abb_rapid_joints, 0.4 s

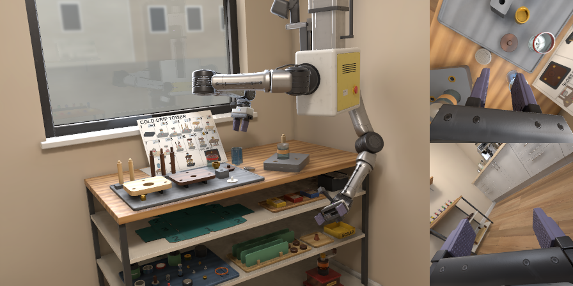R joints -29 -6 -57 57 -60 44 -130, -97 238 682, -7 100 5, 85 8 -52, 94. L joints 94 34 -106 127 84 -97 0, 381 160 1002, 2 34 -94, 100 -6 0, 38. Torso joints 452. Base. Camera -733 1728 1344, 62 -76 -21, -78 -62 -6
T_ROB_R: MoveAbsJ [-28.5,-5.8,-57.3,57.3,-59.9,44.4,-129.6], vmax, fine, tool0;
T_ROB_R: g_MoveTo 94.0;
T_ROB_L: MoveAbsJ [93.5,34.1,-106.2,127.4,83.8,-96.7,0.3], vmax, fine, tool0;
T_ROB_L: g_MoveTo 37.5;
Set_torso [452.1];
Set_base [0.0,0.0,0.0];

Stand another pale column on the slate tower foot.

T_ROB_R: MoveAbsJ [-28.6,-5.8,-57.2,57.5,-60.2,44.4,-129.4], vmax, fine, tool0;
T_ROB_L: MoveAbsJ [97.2,45.9,-110.8,123.6,76.2,-93.7,-25.1], vmax, fine, tool0;
Set_base [-0.2,0.1,0.0];
